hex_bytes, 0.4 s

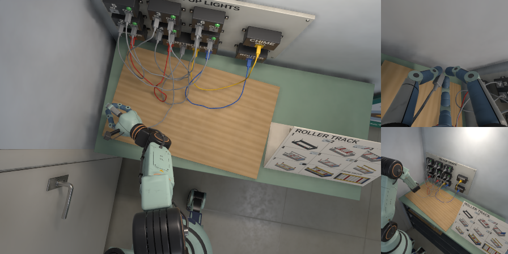R -263 989 143, -70 45 55, 45 -31 84, 11, tips 0 -14 148, 9 5 146, -13 11 148. Base. Camera 2015, 2 100 8, 100 -2 0

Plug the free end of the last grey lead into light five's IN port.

54E5F69019F08595C2FFF800800800800800800800800800800800800
